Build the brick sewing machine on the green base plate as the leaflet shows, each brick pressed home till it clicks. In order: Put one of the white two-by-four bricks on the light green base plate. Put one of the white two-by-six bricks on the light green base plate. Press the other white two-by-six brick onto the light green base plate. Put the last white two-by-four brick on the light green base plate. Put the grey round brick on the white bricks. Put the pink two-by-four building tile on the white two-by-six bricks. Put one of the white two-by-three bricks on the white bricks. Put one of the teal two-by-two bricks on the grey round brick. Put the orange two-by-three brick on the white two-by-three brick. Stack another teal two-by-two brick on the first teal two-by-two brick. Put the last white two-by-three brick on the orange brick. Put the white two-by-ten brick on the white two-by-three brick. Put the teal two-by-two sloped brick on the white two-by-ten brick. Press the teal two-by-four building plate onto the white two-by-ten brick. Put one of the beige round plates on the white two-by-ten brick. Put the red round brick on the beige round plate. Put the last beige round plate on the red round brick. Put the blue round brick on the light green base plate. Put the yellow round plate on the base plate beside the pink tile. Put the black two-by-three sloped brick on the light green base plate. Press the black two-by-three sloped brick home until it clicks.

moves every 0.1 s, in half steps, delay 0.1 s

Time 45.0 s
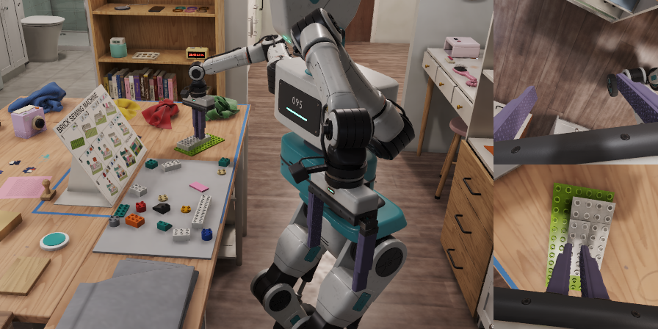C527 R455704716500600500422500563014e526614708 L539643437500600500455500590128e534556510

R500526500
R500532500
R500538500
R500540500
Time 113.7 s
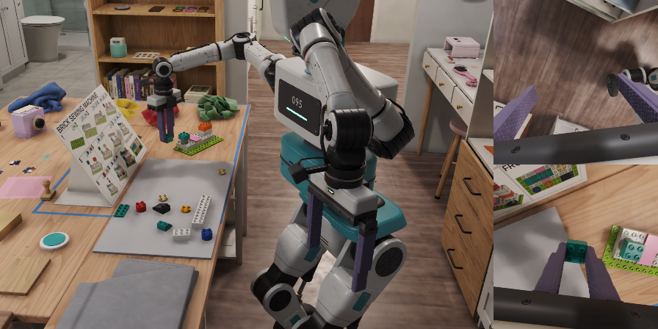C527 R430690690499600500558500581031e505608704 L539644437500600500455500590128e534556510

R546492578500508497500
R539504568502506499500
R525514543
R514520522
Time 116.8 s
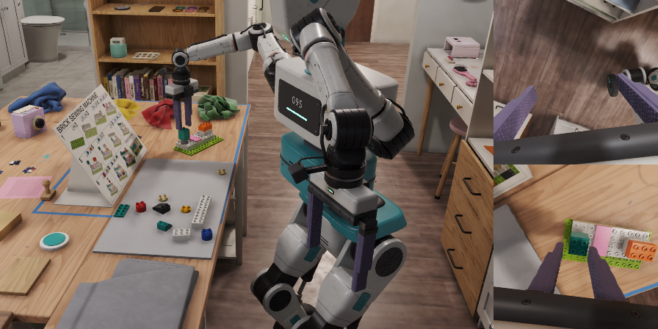C527 R441684702499600500561501579040e516602706 L539643437500600500455500590128e534556510

R509448406500486500500
R510466394499484498500
R511478389499484498500
R510488387499484498500
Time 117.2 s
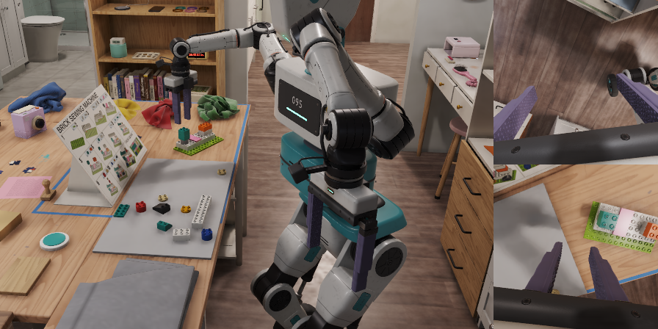C527 R443674682499600500553500585044e514603706 L539643437500600500455500590128e534556510

R510494387499484498500
R512500386499484498500
R512504386499484498500
R510508387497484500500
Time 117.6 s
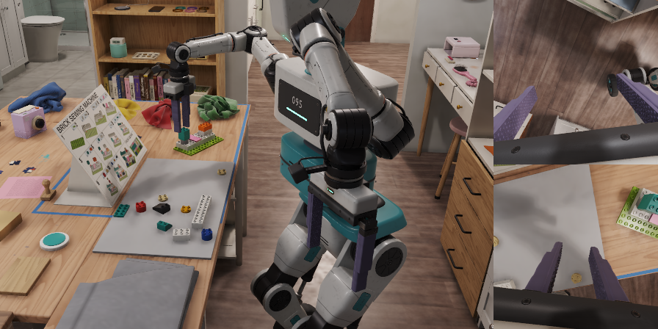C527 R445673657500600501542499591044e502607703 L539643437500600500455500590128e534556510

R510512387497482500500
R510514387500482500500
R510516387500484500500
R511518389499484498500e415548437
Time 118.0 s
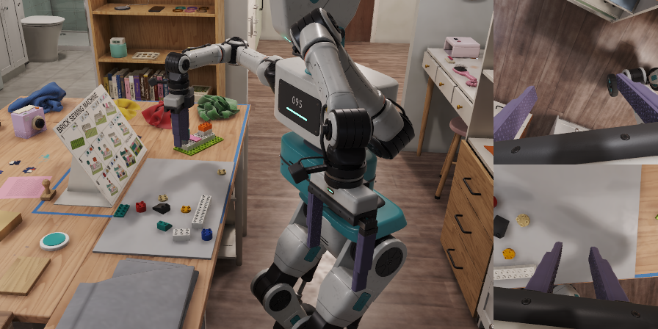C527 R447675632500600501530500595044e483618694 L539643437500600500455500590128e534556510

R511518389497484500500e420542428
R510520390498484501500e424542417
R511524389500484500500e430540410
R511526389500484500500e439540406
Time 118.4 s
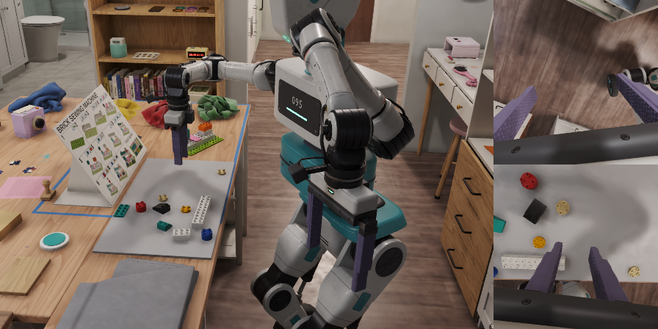C527 R449680608500600500518500598044e466628676 L539643437500600500455500590128e534556510

R511526392498484501500e450538405
R511530392497484500500e460532400
R511532392497484500500
R511534392498484501500
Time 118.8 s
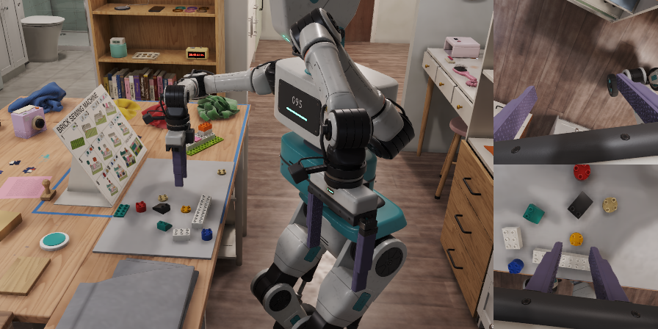C527 R451685587500600501508499600044e458634660 L539643437500600500455500590128e534556510

R509536393498484501500
R508540398498486501500
R507542410498490501500
R506538438498494501500
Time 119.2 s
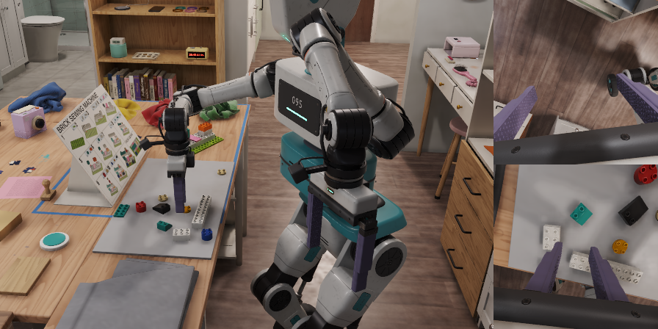C527 R454694561500600501495499600044e454640633 L539643437500600500455500590128e534556510

R502530466
R499516486
hold
R500502500
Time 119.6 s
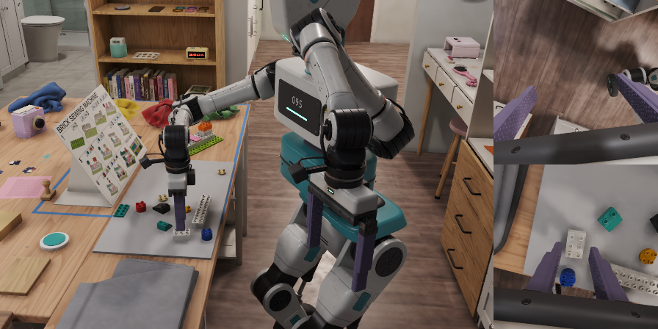C527 R454699554500600501494499600044e455642629 L539643437500600500455500590128e534556510

hold
hold
hold
R500504500
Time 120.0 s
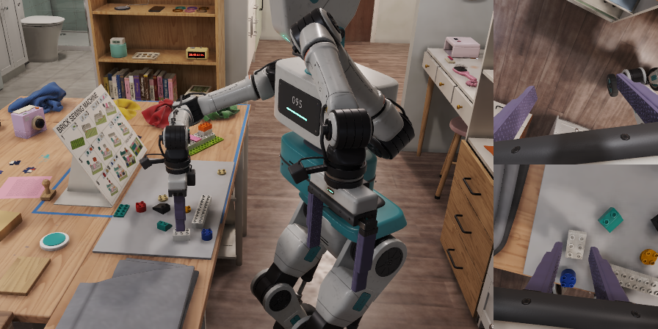C527 R454700554500600500494500600044e455642629 L539643437500600500455500590128e534556510

R500510500
R500518500
R500524500
R500528500
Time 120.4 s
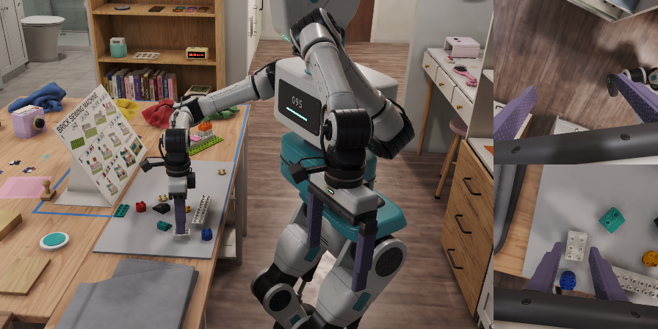C527 R454702554500600500494500600044e455643629 L539643437500600500455500590128e534556510

R500528500
R500522500
R500512500
hold
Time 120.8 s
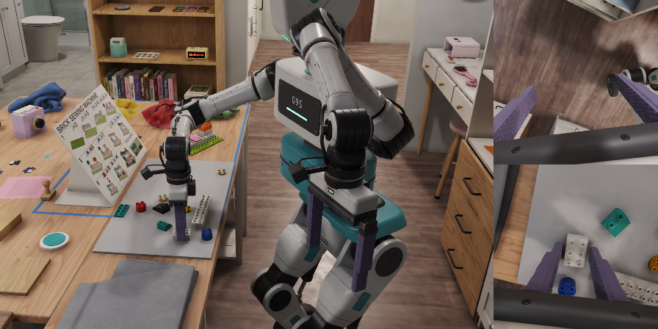C527 R454708554500600500494500600044e456646629 L539643437500600500455500590128e534556510

R500502500
R500502500500500500460
R500500500500500500460
R500500500500500500460
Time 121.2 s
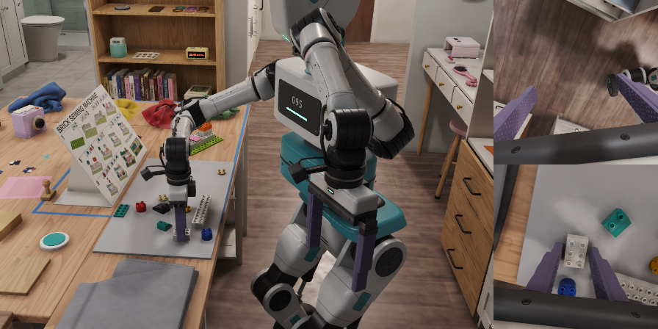C527 R454708554500600500494500600044e456646629 L539643437500600500455500590128e534556510

hold
R500500500500500500463
hold
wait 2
R500484503
